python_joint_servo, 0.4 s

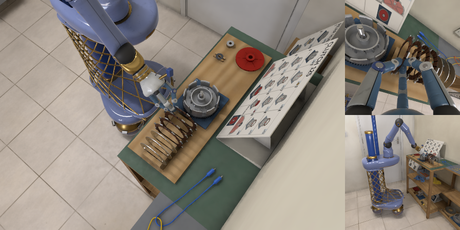R joints 67 35 37 128 -32 -22 82, 548 -201 933, 78 0 -62, 0 -100 0, 0, tips 0 -9 147, 7 4 146, -6 4 146. Torso joints 538. Base. Camera 858 -518 1838, -29 29 -91, 78 63 -5
arm.servo_j([1.162, 0.613, 0.647, 2.238, -0.567, -0.379, 1.440])
arm.gripper.move(0.000)
arm.move_thumb(0.000, -0.009, 0.147)
arm.move_index(0.007, 0.004, 0.146)
arm.move_middle(-0.006, 0.004, 0.146)
torso.move(0.538)
base.move(0.000, 0.000, 0.000)

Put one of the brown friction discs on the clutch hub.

arm.servo_j([1.197, 0.586, 0.689, 2.236, -0.586, -0.345, 1.470])
arm.gripper.move(0.013)
arm.move_thumb(0.000, 0.011, 0.135)
arm.move_index(-0.005, -0.015, 0.132)
arm.move_middle(0.005, -0.016, 0.132)
